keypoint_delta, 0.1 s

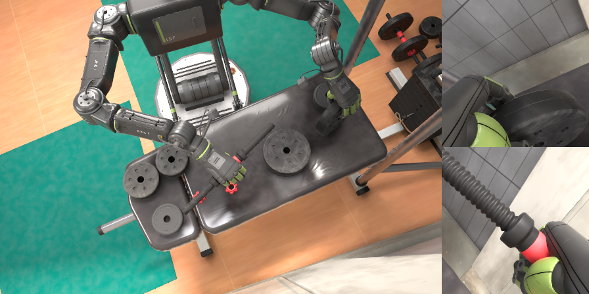R -41 1042 255, 38 91 -15, 69 -39 -61, 0, tips 12 58 113, 20 39 68, 5 38 68, -8 32 66, -18 31 64. L 279 1102 482, 7 100 -5, -62 8 78, 30, tips 17 -22 124, 23 -67 125, 5 -67 126, -13 -64 122, -28 -86 110. Base. Camera 1268, -9 95 31, 100 10 0

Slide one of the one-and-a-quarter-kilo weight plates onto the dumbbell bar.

R499499501500499499500499499t501526482i499501495m501501494r499501496l503501493 L468481499543499473524491496t503457481i498524491m500514495r501506498 B500500500
